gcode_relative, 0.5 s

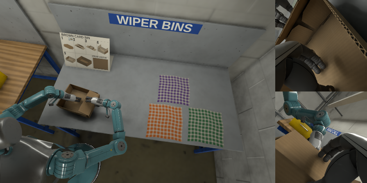R 487 -153 913, 7 60 -79, 10 79 61, 59, tips 15 10 124, 21 84 125, 4 84 125. L 506 12 840, 24 5 -97, -11 99 2, 39, tips 15 -20 124, 21 -74 125, 4 -74 125. Base. Camera 140 -542 1978, 44 5 -90, 21 -98 5

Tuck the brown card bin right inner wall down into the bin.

T1 G91 G1 X0.6 Y4.7 Z-6.6 A-11.2 B1.1 C-0.1 S45.5
T1 M100 (thumb) 0.1 6.2 0.0
T1 M100 (index) -0.1 -6.6 0.0
T1 M100 (middle) 1.1 -3.6 0.0
T2 G91 G1 X0.0 Y0.0 Z0.0 A0.0 B0.0 C0.0 S42.2
T2 M100 (index) 0.3 -0.5 1.2
